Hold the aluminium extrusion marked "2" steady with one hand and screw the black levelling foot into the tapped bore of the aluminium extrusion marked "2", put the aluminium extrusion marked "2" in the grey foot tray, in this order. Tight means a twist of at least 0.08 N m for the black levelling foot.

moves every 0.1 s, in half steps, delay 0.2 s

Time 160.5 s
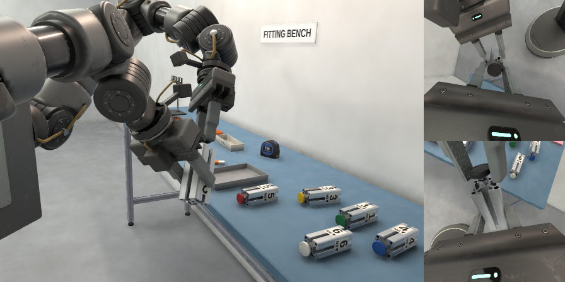C515 R497560396549579538583472451040e450508312 L498544406488577437449549571038e455479495

L498500500514408574500
L498498500514408574500e511520513
L500498500514408576500
L500500500512408574500
L500500500512408574500
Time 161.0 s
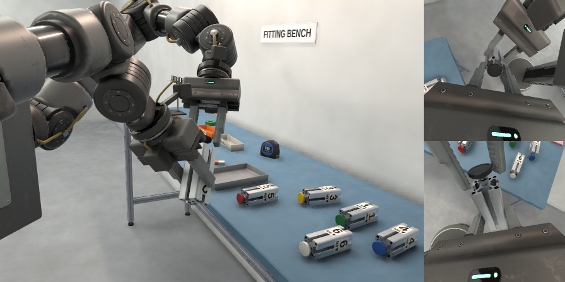C515 R497560396549579538583472451040e450508312 L498544406488577438401494511038e457483498

L498500500514408574500
L498498500514408576500
L500500500514408576500
L500500500512408574500
L500500500514408574500
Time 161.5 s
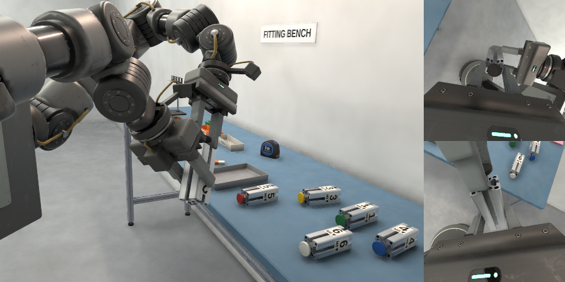C515 R497560396549579538583472451040e450508312 L498544406488577437442444441038e459487500

L498498500514410574500
L498498498514410576500
L498498498512408576500
L500500500514408576500
L500500502514408574500
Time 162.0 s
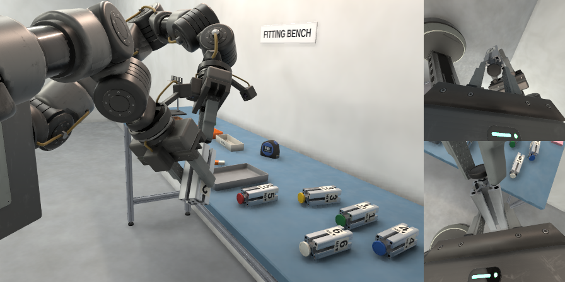C515 R497560396549579538583472451040e450508312 L498544406488577437535444425038e460489501

L500500500514408574500
L498498498514408574500
L500500500514408576500e512516505
L500500500514408576500
L500500500514408576500
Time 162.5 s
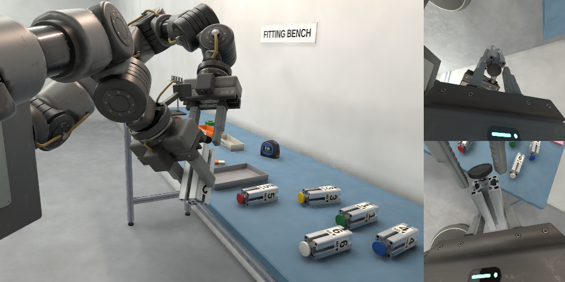C515 R497560396549579538583472451040e450508312 L498544406488577437597495476038e462492502

L498500500514408576500
L498498500514408574500
L500498500514408574500
L500498500514408574500
L500500500509426561500
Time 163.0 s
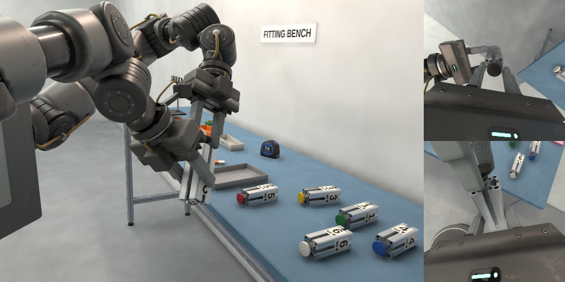C515 R497560396549579538583472451040e450508312 L498544406488577438571550549038e464495503

L498500498504458535500
L498500500
hold
hold
L500500500500500500488
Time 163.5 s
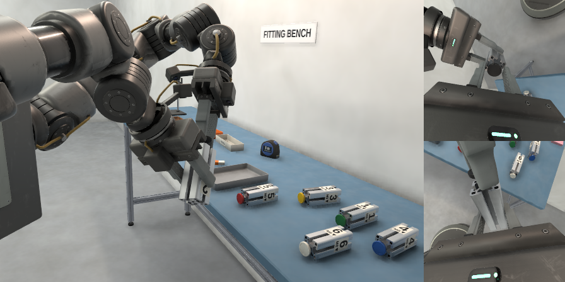C515 R497560396549579538583472451040e450508312 L498544406488577437526564573038e465496503

hold
hold
hold
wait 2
L500500500498518484497
L500500500493550457500e500498498
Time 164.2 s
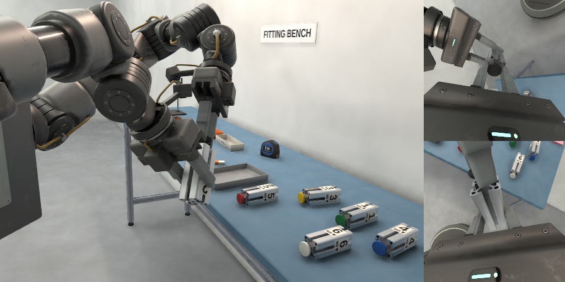C515 R497560396549579538583472451040e450508312 L498544406488577437526564573029e465496503

L498498500489578434500
L498498498488590426500
L498500498488592424500
L500500498488592424500
L500500500486592424500
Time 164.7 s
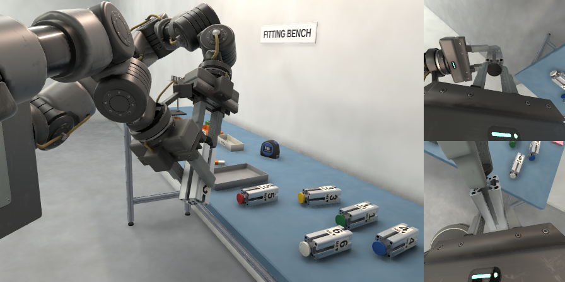C515 R497560396549579538583472451040e450508312 L498544406488577437579546541029e464495503

L500500500486592424500
L500500500486592424500e494494499
L500500500486590424500
L500500498486590426500
L500500500486592424500
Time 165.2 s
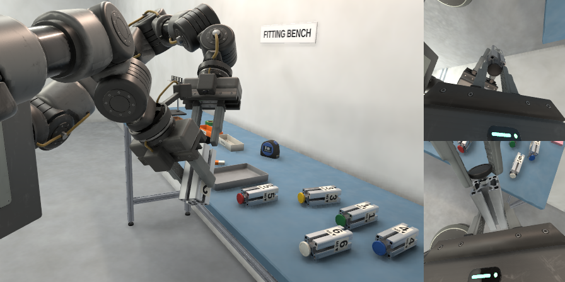C515 R497560396549579537583472451040e450508312 L498544406488577437594488467029e463492502

L500498500486592424500
L500500500486592424500
L500500498486590424500
L500500498486592424500
L500500500486590424500e494494499
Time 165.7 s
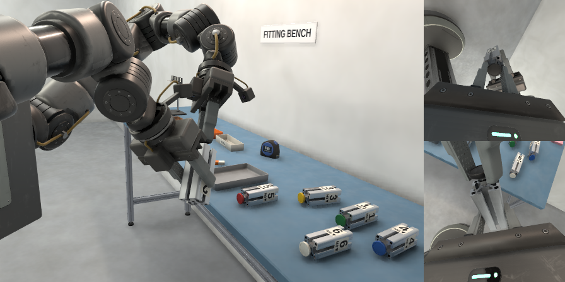C515 R497560396549579537583472451040e450508312 L498544406488577438524441423029e461489501

L498498500486592424500
L498500500486592426500
L500500498486592426500
L500500498486592426500
L500498498486592424500
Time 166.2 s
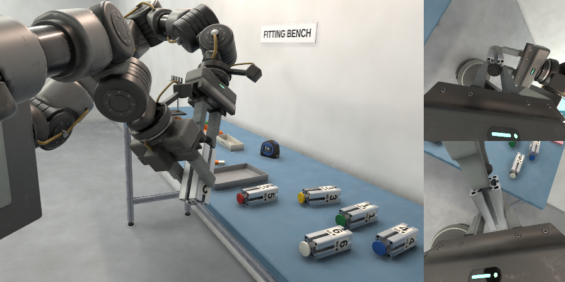C515 R497560396549579537583473451040e450508312 L498544406488577438433448448029e459487500

L498498500486592424500
L498500500486592424500
L498500500486592426500
L500500498486592426500
L500500498486592426500
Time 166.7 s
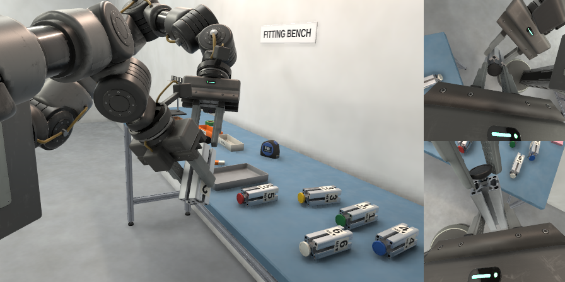C515 R497560396549579538583472451040e450508311 L498544406489577437402502520029e457483498

L500500498488592424500
L498500500486592424500e495490491
L498500500486592424500
L498500500490574441500
L500500500495542467500
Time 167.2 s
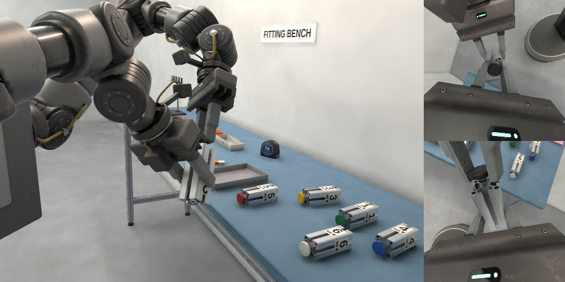C515 R497560396549579538583472451040e450508311 L498544406489577437460554574029e455480496

hold
L500500498500502498500
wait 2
L498500500500500500515
L498500500500500500509
hold
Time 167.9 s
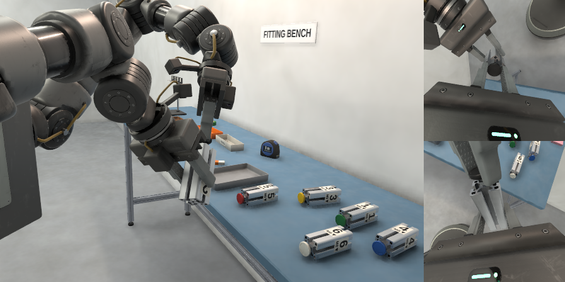C515 R497560396549579538583472451040e450508311 L498544406488577437492562578029e454478495

hold
L500500500502494504500
L500500498505466527500
L500498498510434553500
L500500500513414570500
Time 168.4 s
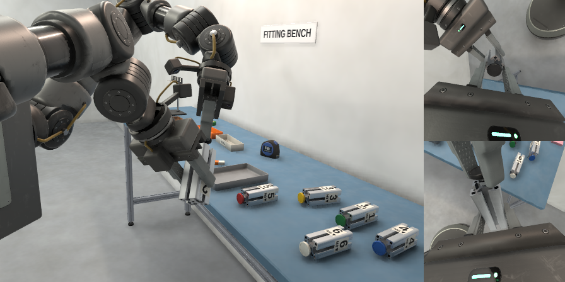C515 R497560396549579538583472451040e450508312 L498544406488577437491562578038e454478495

L500500500512408576500
L498500500512408576500
L498498500514408574500
L498498500514408574500
L500500500514408576500
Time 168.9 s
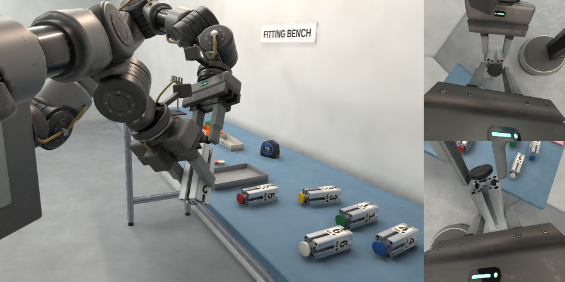C515 R497560396549579538583472451040e450508312 L498544406488577437420530552038e456481497

L500500500512408576500
L500500500514408576500e511520511
L498498500514408576500
L498498500514408574500
L500500498514408574500
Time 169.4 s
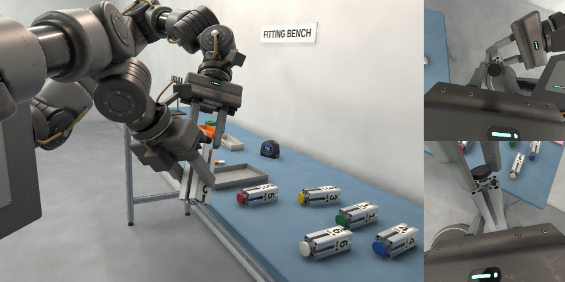C515 R497560396549579538583472451040e450508312 L498544406488577437407469480038e458485499

L500500498514408574500
L500500500514410574500
L498500500514408576500
L498500500514408576500
L498500500514408574500
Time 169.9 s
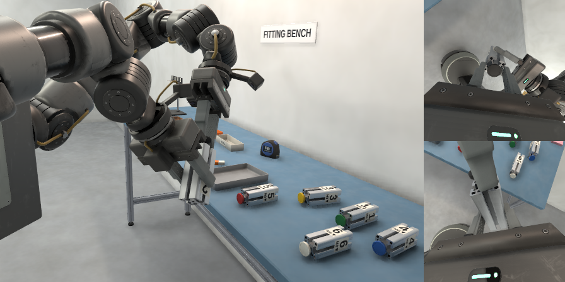C515 R497560396549579538583472451040e450508312 L498544406488577437477437426038e460488500

L500498500514408574500
L500500500514408574500
L500500498512408576500
L500500500514408576500
L498498500514408576500e512516505
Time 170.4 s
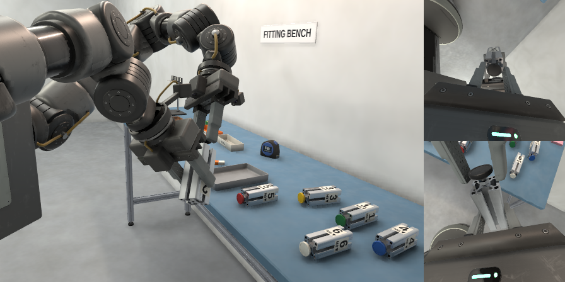C515 R497560396549579538583472451040e450508312 L498544406488577437568461438038e461491501

L498498500514408574500
L498500498514408574500
L500500500514408576500
L500500500514408576500
L500500500514408576500
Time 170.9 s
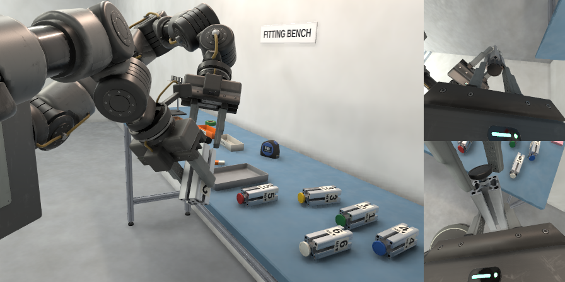C515 R497560396549579538583472451040e450508311 L498544406488577437598520506038e463494502

L500500500514408574500
L500500500513412570500
L498498500507442547500
L498498500504474523500
hold
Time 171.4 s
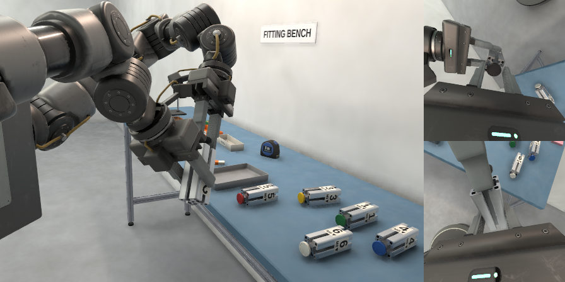C515 R497560396549579538583472451040e450508311 L498544406488577438540561568038e465496503

hold
hold
L498500498500500498488
hold
hold
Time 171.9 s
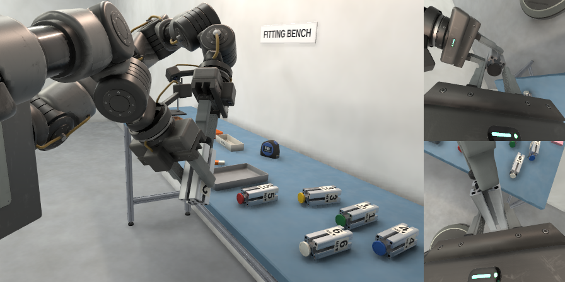C515 R497560396549579538583472451040e450508311 L498544406488577437526563573038e465496503

hold
L500500500498518486500
L500500500492550459497
L500500500489578436497e498498500
L498498500486590426497
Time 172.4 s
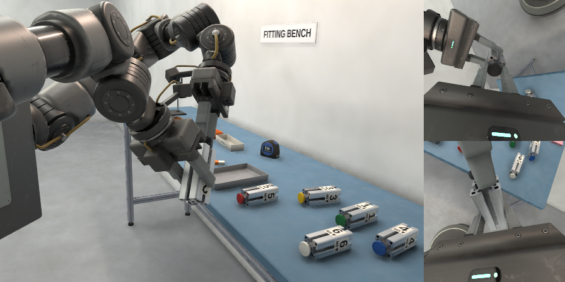C515 R497560396549579538583472451040e450508311 L498544406489577438535562570029e465496503

L498498500486592426497
L500500500486592426500
L500500500486592424500
L500500500486592424497
L500500500488592424500
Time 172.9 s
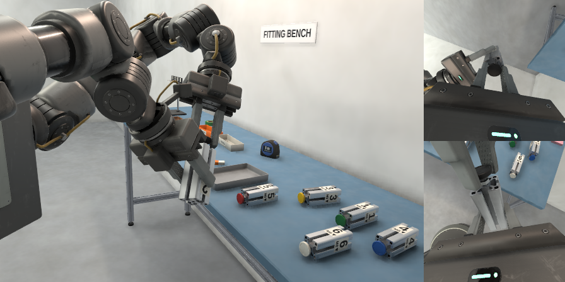C515 R497560396549579537583472451040e450508312 L498544406488577437596525513029e464494503

L500500500488592424500
L500498500486592424500
L500498500486592424500e496494498
L500500500486592424500
L500500500486592424500
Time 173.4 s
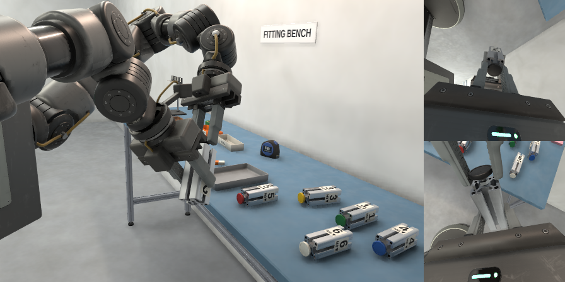C515 R497560396549579537583472451040e450508312 L498544406488577437574465443029e462491501

L500500500486590424497
L498498500486590424497
L498498500486592424500
L500498498486592424500
L500500498486592424500
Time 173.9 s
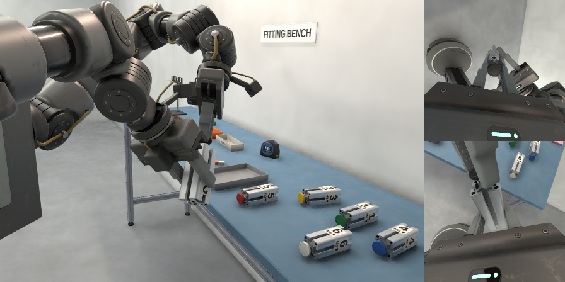C515 R497560396549579537583472451040e450508312 L498544406488577437485436424029e460489501

L500500498486592426500
L500500500486592426500
L500498500486592424500
L498498500486592424500e494492495
L498500500486592424500
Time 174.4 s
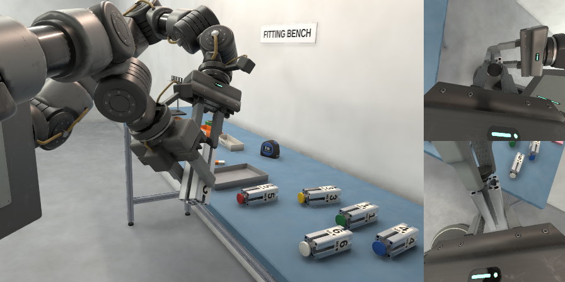C515 R497560396549579537583473451040e450508312 L498544406488577437410465474029e458485499

L500500498486592426500
L500500500486592426500
L500498500486592426500
L498500500486592424500
L498500498486592424500
